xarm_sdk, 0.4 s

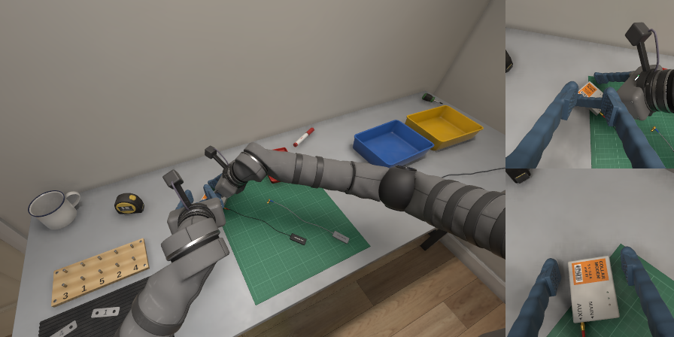R 665 109 829, 42 45 -79, 73 -68 0, 78. L 564 147 971, 81 -17 -55, -13 -99 11, 30. Camera 183 185 1458, 61 -29 -73, -42 -91 1
right.set_servo_cartesian([664.9, 109.2, 829.1, -179.8, -38.1, 46.9])
right.set_gripper_position(533)
left.set_servo_cartesian([564.0, 146.5, 971.1, 168.8, -55.6, 1.7])
left.set_gripper_position(207)

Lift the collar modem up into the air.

right.set_servo_cartesian([666.8, 111.2, 824.1, -179.9, -38.2, 47.0])
right.set_gripper_position(286)
left.set_servo_cartesian([564.1, 146.6, 971.1, 168.8, -55.6, 1.7])
